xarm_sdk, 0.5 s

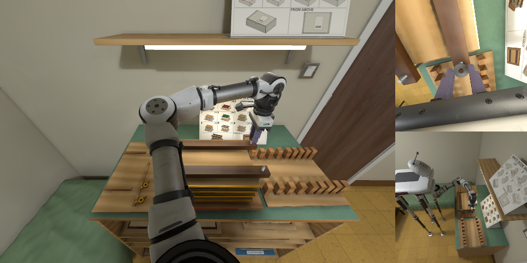R 696 -237 227, 0 0 -100, 100 -1 0, 29. Base. Head 0 39. Camera 256 0 613, 78 0 -63, 0 -100 0
arm.set_servo_cartesian([695.8, -237.4, 227.3, -179.9, 0.2, 89.2])
arm.set_gripper_position(221)
base.move(0.0, 0.0, 0.0)
head.move(0.0, 39.0)

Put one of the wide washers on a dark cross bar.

arm.set_servo_cartesian([696.7, -236.5, 214.0, -179.9, 0.2, 89.2])
arm.set_gripper_position(171)
